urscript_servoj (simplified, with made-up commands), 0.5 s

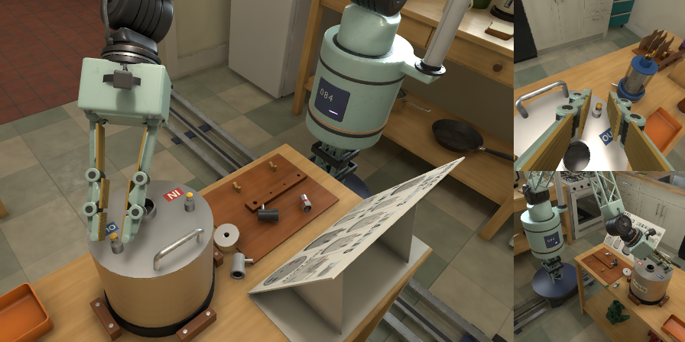R joints -2 43 103 -81 -33 44, 983 208 258, 52 55 -65, 74 -67 3, 29. Torso joints 148. Camera 1094 581 720, -54 -49 -69, -73 68 9
servoj([-0.0272, 0.7492, 1.7972, -1.4181, -0.5760, 0.7755])
rq_move(212)
set_torso([0.148])

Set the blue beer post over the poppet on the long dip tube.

servoj([0.0585, 0.6944, 1.8441, -1.6120, -0.6651, 0.8127])
